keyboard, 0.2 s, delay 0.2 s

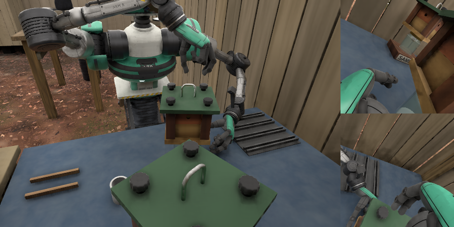R 78 208 612, 1 100 -1, 99 -1 -15, 40, tips 15 19 124, 24 74 125, 6 75 125, -10 40 66, -21 39 60. L 128 453 586, -91 30 -27, -29 0 96, 96, tips 15 12 123, 24 -106 124, 6 -106 126, -10 -40 66, -21 -39 59. Base. Camera 513, 0 51 86, 100 0 0

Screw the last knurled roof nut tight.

R> a45 r8 s4 k1 e1 x1 L> d20 r25 w16 e4 l6
